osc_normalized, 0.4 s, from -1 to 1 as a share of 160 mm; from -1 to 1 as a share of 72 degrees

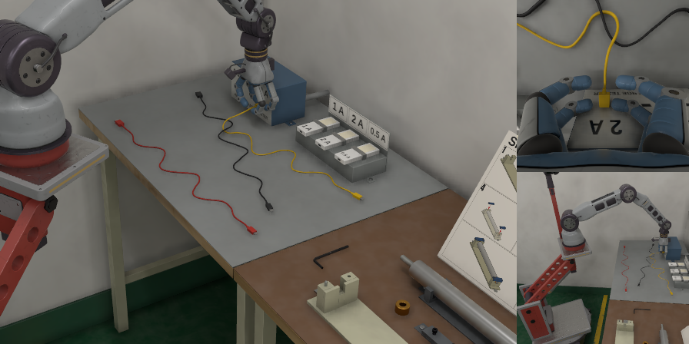R 888 -143 43, 2 -1 -100, 45 89 -1, 30, tips 19 -21 131, 18 25 131, -18 20 130, -18 -23 130. Base. Camera -879 -1163 1096, 74 42 -52, 51 -86 2

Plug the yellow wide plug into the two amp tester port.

[-0.081, 0.073, 0.096, -0.001, -0.002, 0.018, 0.56, 0.000, 0.000, 0.000, 0.000, -0.007, -0.004, 0.000, 0.009, 0.002, 0.000, 0.001, 0.005, 0.000, 0.000, 0.000]
